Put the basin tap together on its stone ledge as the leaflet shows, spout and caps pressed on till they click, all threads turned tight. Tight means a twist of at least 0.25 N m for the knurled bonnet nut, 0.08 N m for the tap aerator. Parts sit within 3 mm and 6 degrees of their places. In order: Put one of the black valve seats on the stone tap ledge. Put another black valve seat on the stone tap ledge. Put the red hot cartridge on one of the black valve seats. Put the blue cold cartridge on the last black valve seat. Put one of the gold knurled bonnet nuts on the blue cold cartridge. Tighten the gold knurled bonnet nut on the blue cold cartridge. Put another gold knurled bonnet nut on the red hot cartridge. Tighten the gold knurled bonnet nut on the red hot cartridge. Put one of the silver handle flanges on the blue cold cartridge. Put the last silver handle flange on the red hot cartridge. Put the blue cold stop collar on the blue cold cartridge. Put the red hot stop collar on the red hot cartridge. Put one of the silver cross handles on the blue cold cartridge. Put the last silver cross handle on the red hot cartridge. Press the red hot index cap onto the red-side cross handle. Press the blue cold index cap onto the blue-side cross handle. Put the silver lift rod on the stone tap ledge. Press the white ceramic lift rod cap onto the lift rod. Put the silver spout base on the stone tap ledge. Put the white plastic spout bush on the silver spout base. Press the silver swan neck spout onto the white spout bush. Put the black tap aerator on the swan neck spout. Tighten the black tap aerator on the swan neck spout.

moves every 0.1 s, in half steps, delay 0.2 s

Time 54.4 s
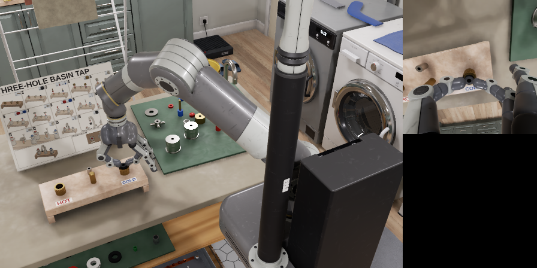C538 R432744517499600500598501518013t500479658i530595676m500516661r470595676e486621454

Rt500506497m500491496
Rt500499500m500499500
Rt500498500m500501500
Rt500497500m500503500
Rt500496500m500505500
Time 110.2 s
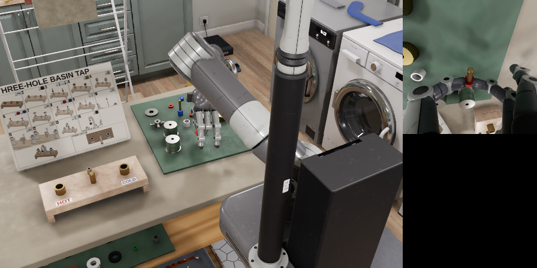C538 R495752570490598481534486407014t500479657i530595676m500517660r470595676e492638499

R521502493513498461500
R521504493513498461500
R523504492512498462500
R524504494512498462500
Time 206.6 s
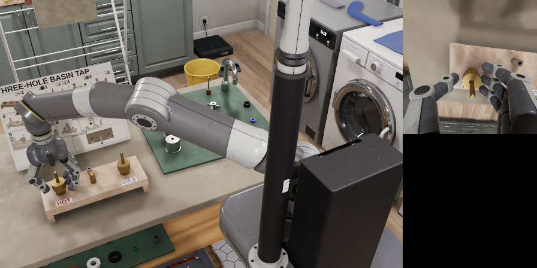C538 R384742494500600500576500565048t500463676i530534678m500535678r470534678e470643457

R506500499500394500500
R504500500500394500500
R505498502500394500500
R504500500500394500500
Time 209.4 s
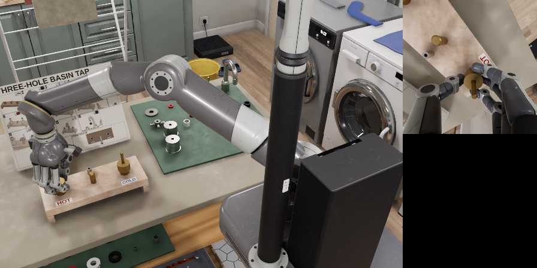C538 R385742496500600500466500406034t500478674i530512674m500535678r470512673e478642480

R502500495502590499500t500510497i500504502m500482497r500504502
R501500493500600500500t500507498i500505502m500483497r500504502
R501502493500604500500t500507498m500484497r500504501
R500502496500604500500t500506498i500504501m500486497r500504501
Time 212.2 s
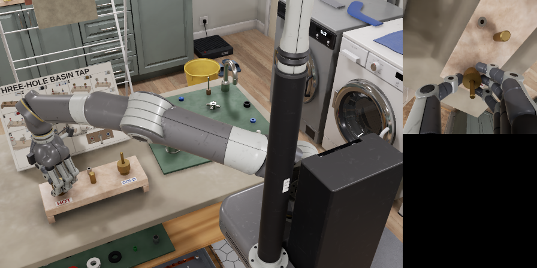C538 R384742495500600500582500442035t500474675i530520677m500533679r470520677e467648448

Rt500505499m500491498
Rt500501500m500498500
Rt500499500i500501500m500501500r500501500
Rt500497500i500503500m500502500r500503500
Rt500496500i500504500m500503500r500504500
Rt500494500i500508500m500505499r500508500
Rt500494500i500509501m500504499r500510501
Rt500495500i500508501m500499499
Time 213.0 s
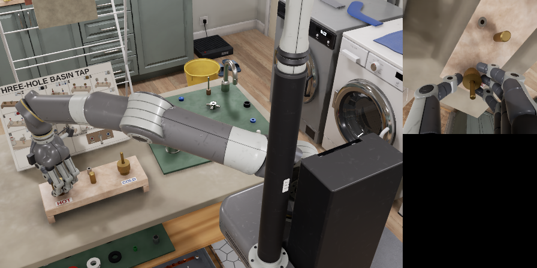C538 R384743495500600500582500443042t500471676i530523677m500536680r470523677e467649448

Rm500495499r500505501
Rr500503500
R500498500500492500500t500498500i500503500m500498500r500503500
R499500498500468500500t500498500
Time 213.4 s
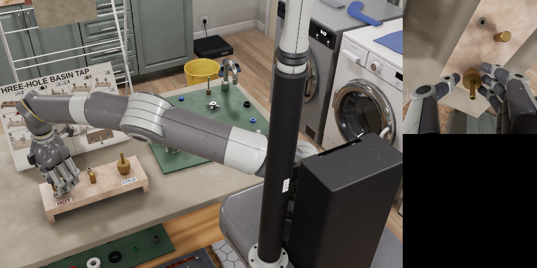C538 R384743495500600500582500443047t500466676i530532678m500535678r470532678e467648448

R499500498500440500500
R501500497500416500500r500501500
R500498496500400500500
R501498497500394500500
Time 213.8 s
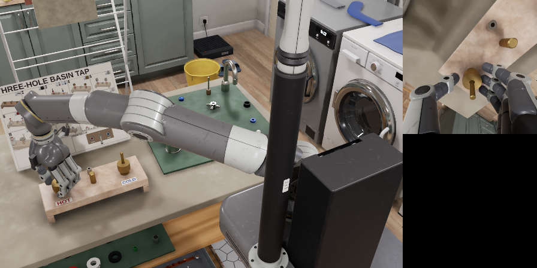C538 R383743495500600500596500473048t500464676i530534678m500535678r470534678e468647451

R501500497500394500500
R503500496500394500500
R503500496500394500500
R503498496500394500500
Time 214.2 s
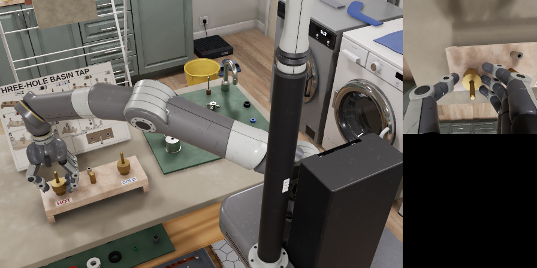C538 R384743494500600500586500551048t500464676i530534678m500535678r470534678e470644456

R505500497498394501500
R506500499497394499500
R505498502500394500500
R503498501500394500500
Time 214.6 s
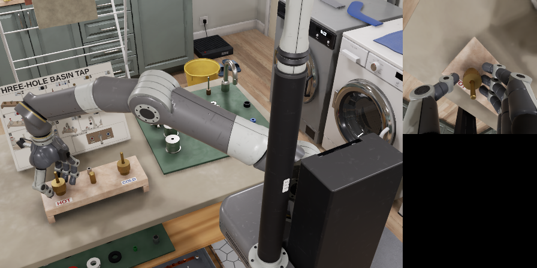C538 R384743493500600500521500598048t500464676i530534678m500535678r470534678e472641461

R504500500500394500500
R504502503500394500500
R505500504500394500500
R504498503499396498500
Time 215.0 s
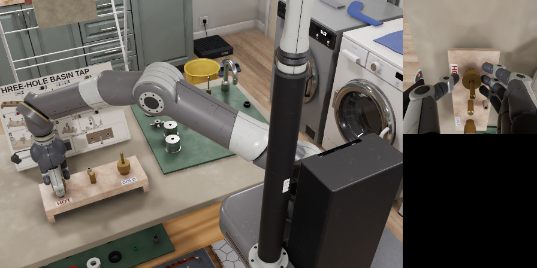C538 R385743494500600500443500582048t500464676i530535678m500535678r470534678e474640467

R504498503499398498500
R502500504500400500500
R500500504500400500500
R500500504500398500500
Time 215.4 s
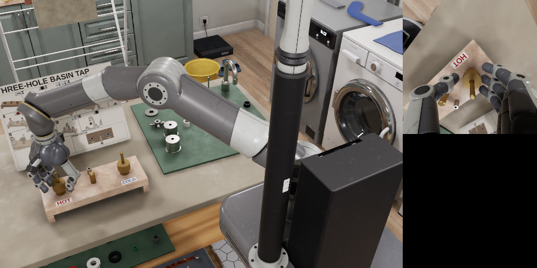C538 R386743494500600500401500515048t500464676i530534678m500535678r470534678e476639472

R499500503500398500500
R499500503500400500500
R497500504500402500500t500502500i500498500m500497499r500498500
R497500504500412500500t500511500i500489500m500489499r500489500
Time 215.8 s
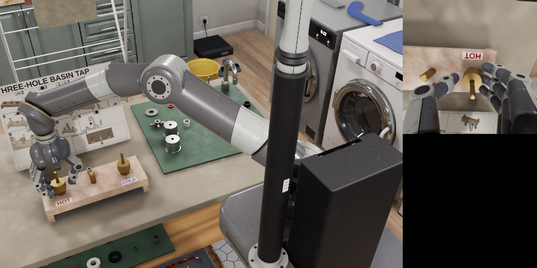C538 R386742495500600500419500441048t500464676i530535678m500535678r470534678e477640477

R498500501500428500500t500505499i500497500m500496499r500497500
R499500503500458500500t500514496i500494498m500492498r500495498
R502500504500486500500t500521491i500492496m500487496r500492496
R501500502500498500500t500525489i500488496m500484495r500488496
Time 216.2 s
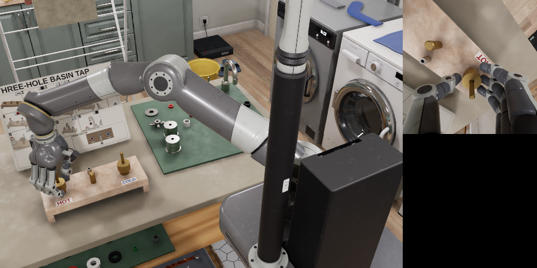C538 R385743495500600500468500405039t500470675i530529678m500532678r470529678e477642480

Rt500521491m500482495
Rt500523491i500491499m500475494r500491499
Rt500523491i500493499m500474493r500493499
Rm500473493
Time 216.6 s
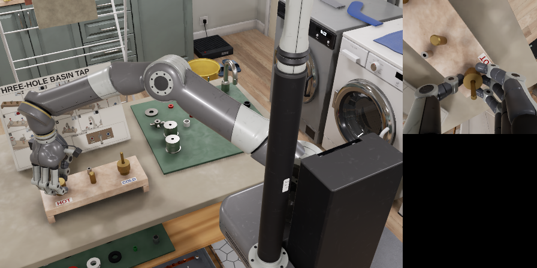C538 R385743496500600500471500404034t500477673i530518674m500534678r470518674e478642481

Rt500521492m500472493
R500498496502502499500t500518494i500500501m500473494r500500501
R502498495502522499500t500515494i500502501m500478495r500502501
R502500495500550500500t500513496i500504502m500479496r500503502
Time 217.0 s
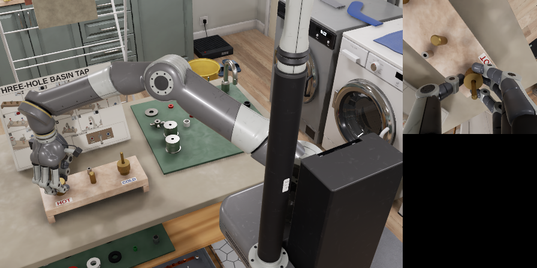C538 R385743496500600500470500404034t500478674i530512673m500535678r470512673e478642481

R502500495500576500500t500511496i500504501m500481496r500504501
R502500495502592499500t500509498i500505502m500483497r500505502
R502500495502600499500t500507498m500484497
R502500495500604500500t500507498i500504501m500483496r500504501
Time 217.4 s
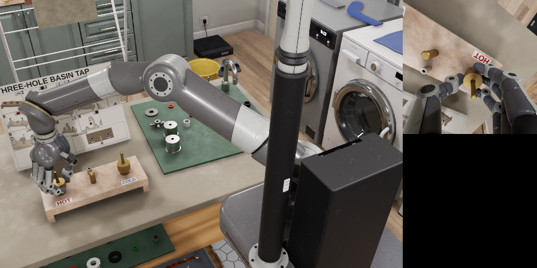C538 R386743496500600500426500432034t500476675i530516675m500534679r470516675e477641477

R502502495500604500500m500484496
R500502496500602500500t500507498m500485497
R500502496500600500500m500485496
R498502496500602500500t500508497
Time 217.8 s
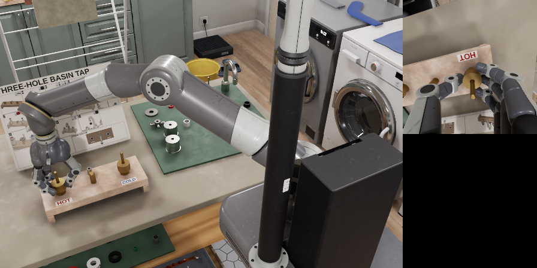C538 R386742495500600500400500505035t500475675i530520676m500533679r470520676e476640472

R498502496500602500500
R498502496500604500500t500511497i500498500m500484496r500498500
R496502497500606500500t500512496m500483496
R496502497500608500500t500513496i500497500r500497500
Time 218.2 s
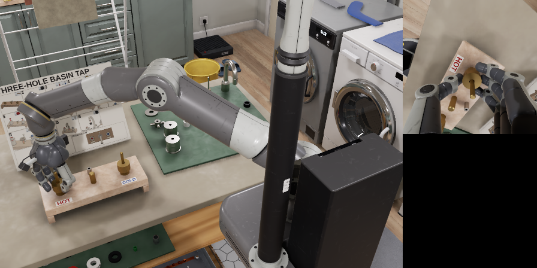C538 R385743494500600500433500575035t500474675i530520676m500532679r470520676e474640467

R496502500500608500500
R496502500500606500500t500511497i500499500r500499500
R495502503500606500500t500510497i500501500m500485496r500501500
R495502503500606500500t500508498i500502500m500485497r500502500
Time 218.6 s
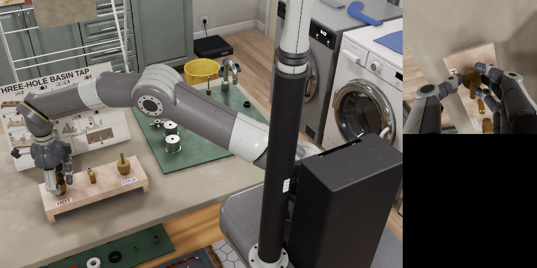C538 R385743493500600500500500600034t500475675i530517676m500532679r470517676e473641463

R497502504500606500500t500507498m500486497r500503500
R497502504502608499500i500502500
R498502505502608499500m500485496
R498502505500606500500t500508497m500485496
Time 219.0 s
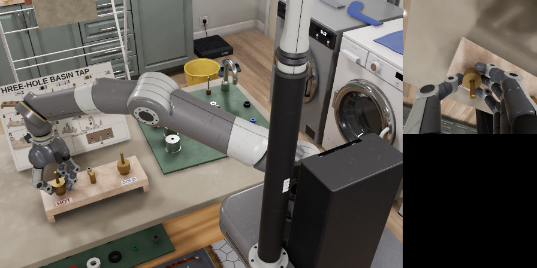C538 R384743494500600499573500569035t500474675i530519676m500532679r470519676e471643458

R498502505500606500500t500510497i500499500m500484496r500499500
R501502506500606500500
R501502506500598500500t500511497i500498500m500483496r500498500
R502500504500580500500
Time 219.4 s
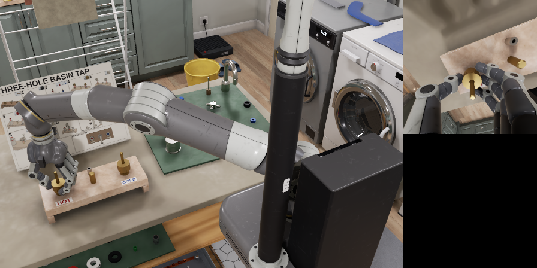C538 R383743495500600500598500483035t500474675i530519676m500532679r470520676e468646452

R502500504502556499500t500510497
R501502502502526499500t500509497i500501500m500485496r500501500
Rt500508497
R501500502500500500500t500507498m500486497
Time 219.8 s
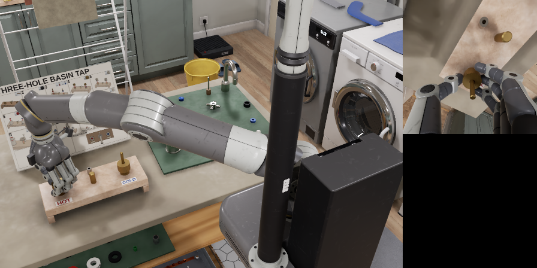C538 R384743495500600500582500442035t500474675i530518676m500532679r470518676e467648449

Ri500501500
Rt500504499m500492498
Rt500501500i500499500m500499500
Rt500499500i500501500m500501500r500501500
Rt500497500i500503500m500502500r500503500
Rt500496500i500505500m500503500r500504500
Rt500493500i500510501m500506500r500509501
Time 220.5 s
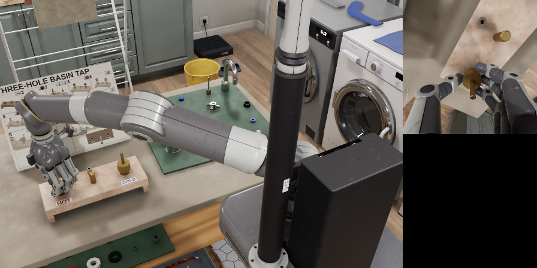C538 R384743495500600500582500442039t500473676i530520676m500535680r470520676e467648449

Ri500509501m500504499r500509501
Rt500495500i500508501m500499499r500508501
Rm500495499r500505501
Ri500503501m500495499
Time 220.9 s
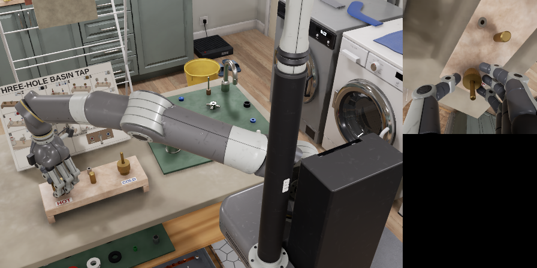C538 R384743495500600500582500442049t500466676i530530677m500538679r470530677e467648449

R500500500500488500500t500498500i500503500m500498499r500503500
R499500498500462500500t500498500r500503500
R499500498500434500500i500502500
R501500497500410500500m500499500
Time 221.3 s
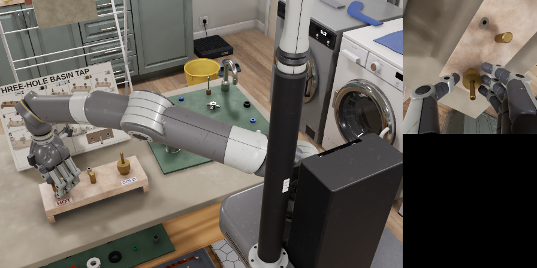C538 R384743495500600500589500454048t500464676i530534678m500535678r470533678e467648450

R501500497498398501500
R501500497498394501500
R503498496500394500500
R503498496500394500500
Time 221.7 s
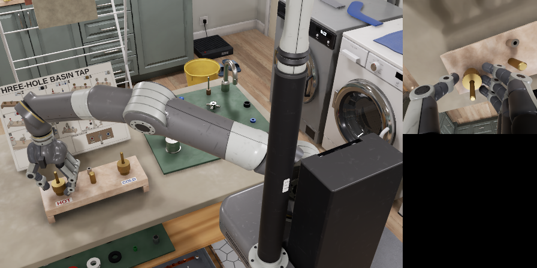C538 R383743494500600500596500527048t500464676i530534678m500535678r470534678e469645454

R503498496500394500500
R504500498500394500500
R505500497500394500500
R506500499500394500500
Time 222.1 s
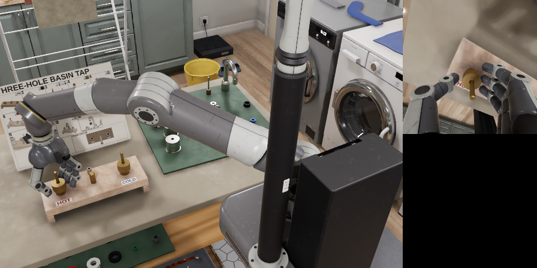C538 R384743494500600500546500589048t500463676i530534678m500535678r470534678e471642459

R504498500500394500500
R503500501497394499500
R504500503499394498500
R504500503500394500500
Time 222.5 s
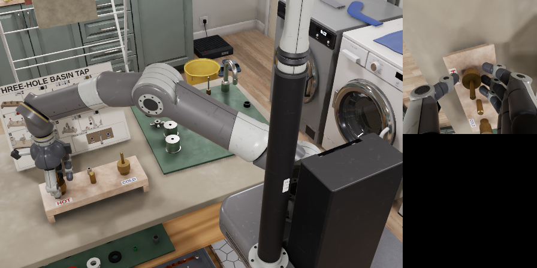C538 R385743493500600500466500594048t500463676i530534678m500534678r470534678e473640465

R504498503500396500500
R504500503500398500500
R502500504500398500500
R502500504499400498500
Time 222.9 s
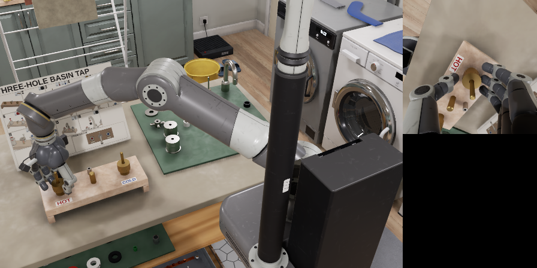C538 R386743494500600500408500540048t500463676i530534678m500534678r470534678e475639470

R502500504499400498500
R500500504500398500500
R500500504500398500500
R499500503500398500500
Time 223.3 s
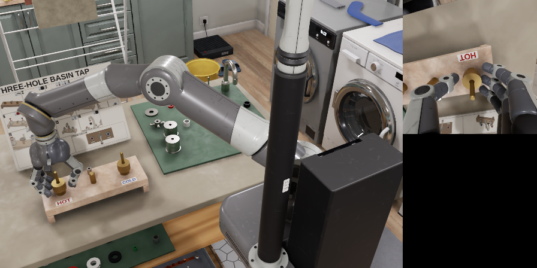C538 R386743495500600500407500464048t500463676i530534678m500535678r470534678e477640476

R497500504500402500500t500504500i500496500r500496500
R496500502500416500500t500512500i500489500r500489500
R498500501500434500500t500512500i500489500r500489500
R500500500500462500500t500504500i500498500r500498500
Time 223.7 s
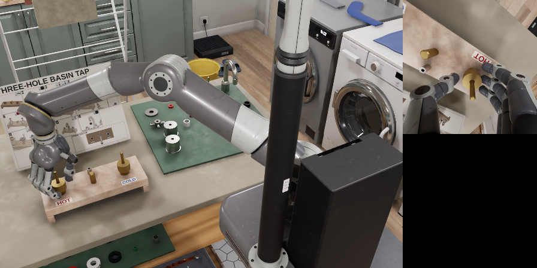C538 R385743496500600500449500414046t500465676i530533678m500535678r470533678e477641479

Rt500507498i500497499m500491499r500497499
Rt500518493i500492497m500485497r500492497
Rt500528487i500485495m500480495r500485495
Rt500528487i500487496m500480495r500487496
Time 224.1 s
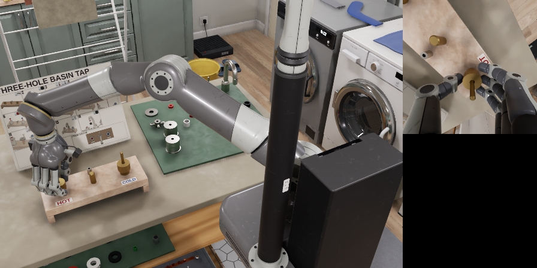C538 R385743496500600500471500404035t500475675i530523677m500533678r470523677e478642481

R499498498t500527487i500490497m500476494r500491497
Rt500526488i500495499m500474493r500495499
Rt500525489m500473493
R498498496500504500500t500524489
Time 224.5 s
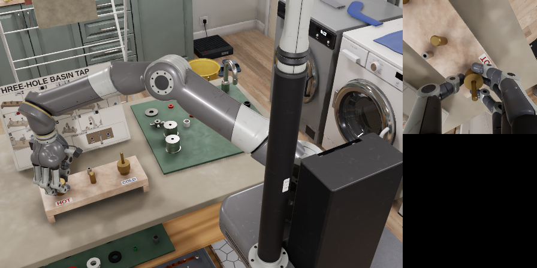C538 R385743496500600500471500404033t500479674i530510673m500535678r470510673e478642481

R500498496502528499500t500523491i500500501r500500501
R499498494502556499500t500521491i500501501m500474494r500501501
R501498493502580499500t500520492i500502501m500475494r500502501
R501498493502594499500t500518493i500503501m500477495r500503501
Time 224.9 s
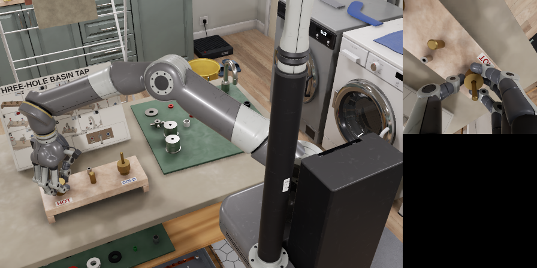C538 R386743496500600500451500413033t500478675i530509673m500535678r470509673e477642480

R499498494502602499500t500517493i500503501r500503501
R499498494500604500500t500516494i500503501m500478495r500503501
R497498495500604500500m500479495
R495498496502602499500
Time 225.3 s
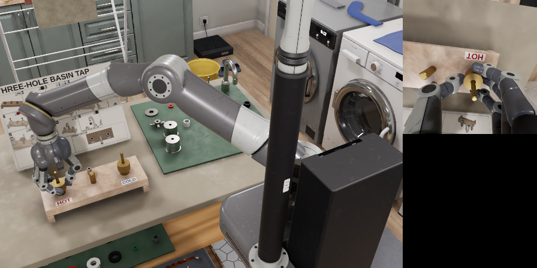C538 R386743495500600499405500470034t500477675i530512674m500534679r470512674e477640476

R495500496502602499500
R495500496500604500500t500516493m500480495
R495500498500606500500
R495500498502606499500
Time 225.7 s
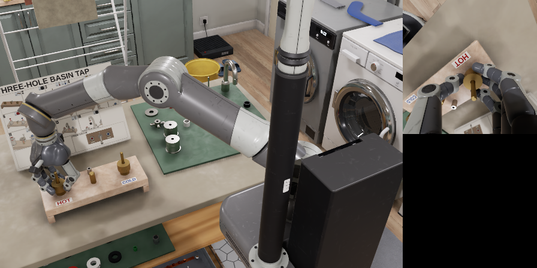C538 R386743494500600500407500536034t500477675i530513675m500534679r470513675e476640472

R496500500502608499500
R494498501500610500500
R495498503500608500500t500518493
R496498505500608500500e488510468
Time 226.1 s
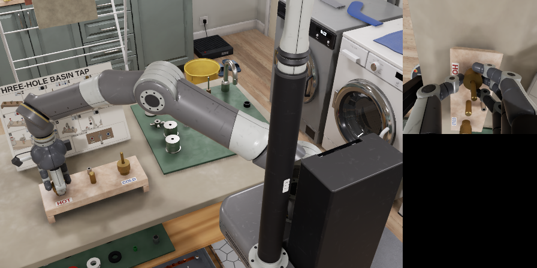C538 R385743493500600500472500596034t500477675i530513675m500534679r470513675e473640465

R496498505500610500500
R498498505500608500500
R499498507500608500500i500499500m500478495r500499500
R499500507502610499500
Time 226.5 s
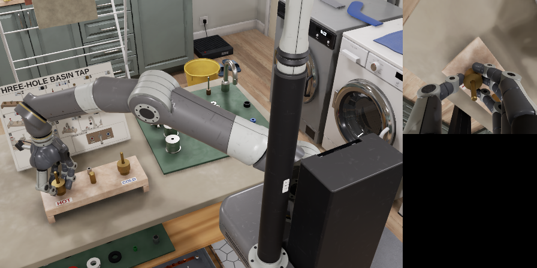C538 R384743493500600499551500586034t500477675i530513675m500534679r470513675e471643458

R501498506502610499500
R502498508501608502500
R504500507501608502500
R506500506500608500500t500517494i500501501m500479495
